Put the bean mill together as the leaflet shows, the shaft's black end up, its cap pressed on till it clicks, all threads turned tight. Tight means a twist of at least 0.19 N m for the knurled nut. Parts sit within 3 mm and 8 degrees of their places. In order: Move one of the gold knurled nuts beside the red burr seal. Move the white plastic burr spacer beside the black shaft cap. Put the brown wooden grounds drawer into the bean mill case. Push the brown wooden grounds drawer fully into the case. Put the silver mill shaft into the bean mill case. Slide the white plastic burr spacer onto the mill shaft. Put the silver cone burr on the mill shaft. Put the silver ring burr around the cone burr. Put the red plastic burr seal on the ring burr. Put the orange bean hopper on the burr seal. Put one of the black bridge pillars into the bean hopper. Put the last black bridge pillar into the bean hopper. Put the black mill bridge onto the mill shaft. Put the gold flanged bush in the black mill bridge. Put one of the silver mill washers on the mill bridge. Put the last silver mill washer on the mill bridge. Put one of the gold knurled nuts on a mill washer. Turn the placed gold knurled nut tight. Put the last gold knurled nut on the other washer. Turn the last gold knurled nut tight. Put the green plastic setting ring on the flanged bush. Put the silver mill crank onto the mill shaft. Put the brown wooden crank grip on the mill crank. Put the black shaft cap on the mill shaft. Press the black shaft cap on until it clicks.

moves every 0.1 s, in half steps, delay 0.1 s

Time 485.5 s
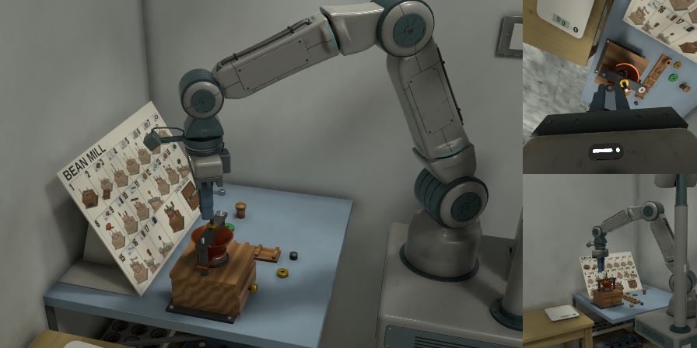C527 R473644476501600500475500597017e553555494

R499530496
R500510500
hold
hold
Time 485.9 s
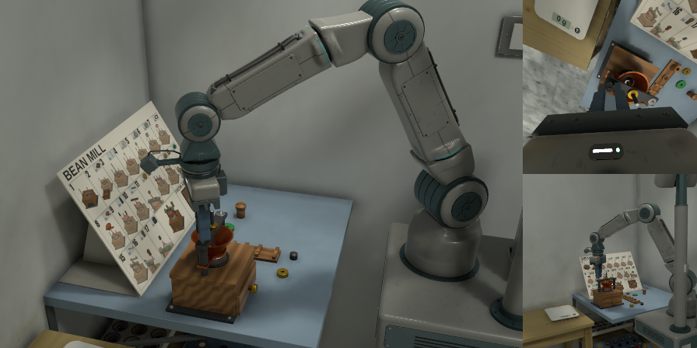C527 R472648475501600500474500597017e552556493

R500500503
R498502504
R497506503
R498508501
R500510500
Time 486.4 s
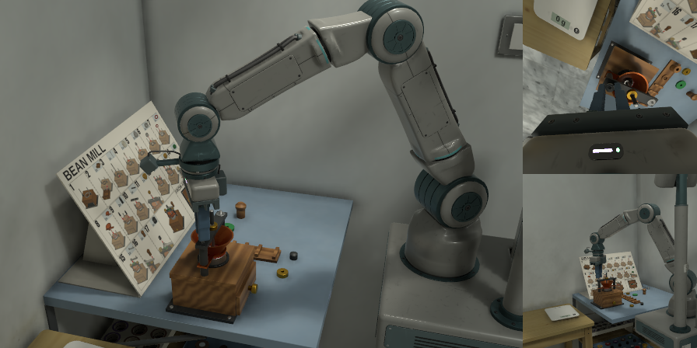C527 R472649476501600500474500597017e551556493

R500510500
R500508500
R500512500
hold
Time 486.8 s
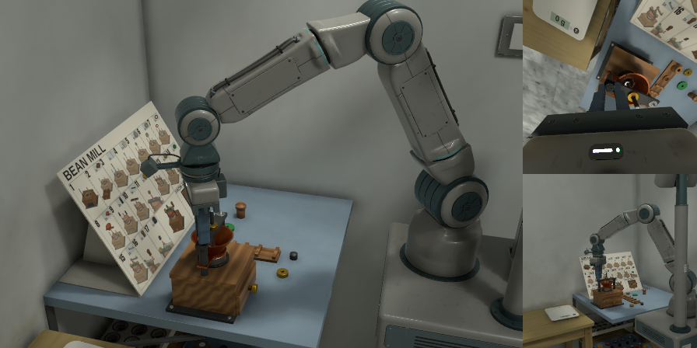C527 R472651476501600500474500597017e551557493

hold
R500500500
hold
hold
R501500502500500500510
